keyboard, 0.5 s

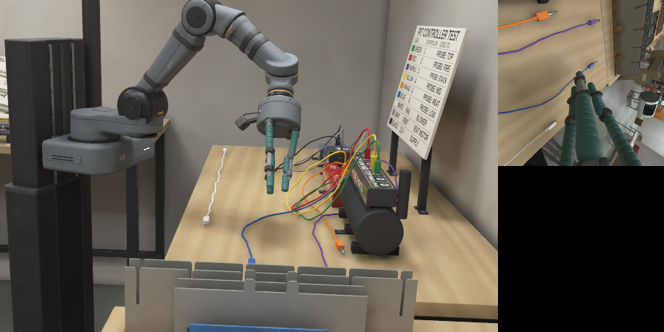R 70 358 1316, -4 79 -61, 44 -53 -72, 28. Base. Camera 1347, 1 23 97, 100 -3 0

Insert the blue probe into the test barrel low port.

> a19 f23 s40 k11 q13 j13
